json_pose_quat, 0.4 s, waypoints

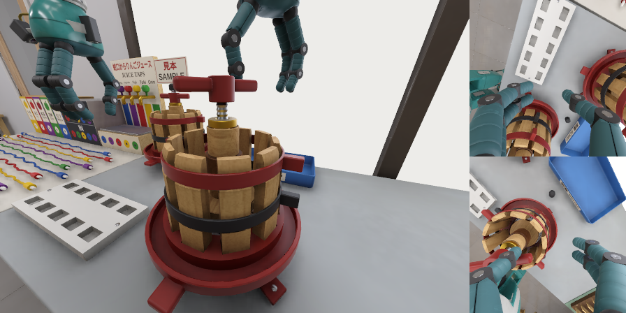R 455 141 262, 0 0 -100, 86 -51 0, 80, tips 0 -51 145, 12 47 147, -12 47 147. L 322 414 217, 0 -1 -100, 90 44 -1, 45, tips 0 31 145, 12 -30 147, -12 -31 147. Base. Head 30 23. Camera 189 46 247, 80 46 -38, 49 -87 0
{"right": {"position": [0.455, 0.141, 0.262], "rotation": [0.001, 0.870, 0.492, 0.000], "gripper": 0.080, "thumb": [0.000, -0.051, 0.145], "index": [0.012, 0.047, 0.147], "middle": [-0.012, 0.047, 0.147]}, "left": {"position": [0.322, 0.414, 0.217], "rotation": [0.001, 0.530, 0.848, -0.004], "gripper": 0.045, "thumb": [0.000, 0.031, 0.145], "index": [0.012, -0.030, 0.147], "middle": [-0.012, -0.031, 0.147]}, "base": [0.000, 0.000, 0.000], "head": [0.515, 0.393]}

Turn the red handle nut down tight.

{"right": {"position": [0.434, 0.101, 0.262], "rotation": [0.002, 0.870, 0.493, 0.000], "gripper": 0.094, "thumb": [0.000, -0.059, 0.145], "index": [0.012, 0.054, 0.147], "middle": [-0.012, 0.053, 0.147]}, "left": {"position": [0.322, 0.414, 0.218], "thumb": [0.000, 0.032, 0.145], "index": [0.012, -0.031, 0.147]}, "head": [0.516, 0.393]}
